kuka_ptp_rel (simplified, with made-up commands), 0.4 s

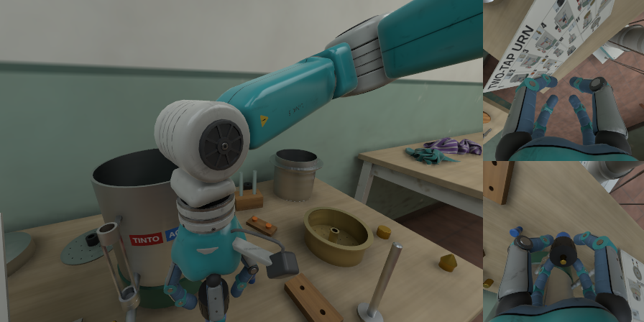R joints 76 37 -92 119 -107 74 -153, 316 -100 141, -1 0 -100, 29 96 0, 44, tips 0 -29 123, 29 0 123, 0 29 123, -28 0 123. L joints 61 88 -49 125 -80 92 -43, 354 353 332, 0 -1 -100, -10 -100 1, 30, tips 0 22 123, 22 0 123, 0 -22 123, -22 0 123. Torso joints 501. Base. Camera 156 -48 395, 80 -48 -35, -51 -86 0

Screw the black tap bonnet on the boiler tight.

R: PTP_REL {A1 -0.04, A2 0.02, A3 -0.03, A4 0.11, A5 -0.11, A6 -0.04, A7 -0.32}
R: GRIP(37.1)
R: SET_thumb({thumb_x 0.0, thumb_y 3.8, thumb_z 0.0})
R: SET_index({index_x -3.3, index_y 0.0, index_z 0.1})
R: SET_middle({middle_x 0.0, middle_y -5.1, middle_z 0.1})
R: SET_ring({ring_x 3.4, ring_y 0.0, ring_z 0.5})
L: PTP_REL {A1 0.01, A2 0.01, A3 0.01, A4 0.05, A5 0.01, A6 0.01, A7 0.05}
L: GRIP(30.4)
